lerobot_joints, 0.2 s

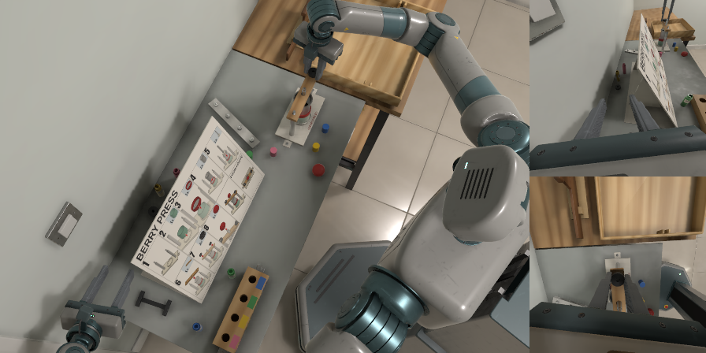R joints 62 41 -51 104 -107 112 136, 602 -273 162, 0 0 -100, -100 -9 0, 28. L joints 14 70 -5 87 -62 71 -65, 586 504 197, 43 -70 -57, -85 -53 0, 53. Torso joints 749. Base. Camera 176 431 1434, 23 -27 -93, -75 -66 0
{"right_j1.pos": 61.9, "right_j2.pos": 41.1, "right_j3.pos": -51.3, "right_j4.pos": 103.6, "right_j5.pos": -107.4, "right_j6.pos": 112.5, "right_j7.pos": 136.4, "right_grip.pos": 22, "left_j1.pos": 13.9, "left_j2.pos": 70.3, "left_j3.pos": -4.5, "left_j4.pos": 86.7, "left_j5.pos": -61.5, "left_j6.pos": 71.0, "left_j7.pos": -64.5, "left_grip.pos": 42, "t1.pos": 748.9, "forward.pos": 0.0, "left.pos": 0.0, "turn_left.pos": 0.0}

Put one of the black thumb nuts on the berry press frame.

{"right_j1.pos": 60.8, "right_j2.pos": 40.3, "right_j3.pos": -49.7, "right_j4.pos": 103.6, "right_j5.pos": -108.5, "right_j6.pos": 113.7, "right_j7.pos": 153.3, "right_grip.pos": 0, "left_j1.pos": 14.0, "left_j2.pos": 70.3, "left_j3.pos": -4.6, "left_j4.pos": 86.6, "left_j5.pos": -61.6, "left_j6.pos": 71.1, "left_j7.pos": -64.5, "left_grip.pos": 42, "t1.pos": 748.8, "forward.pos": 0.0, "left.pos": 0.0, "turn_left.pos": 0.0}
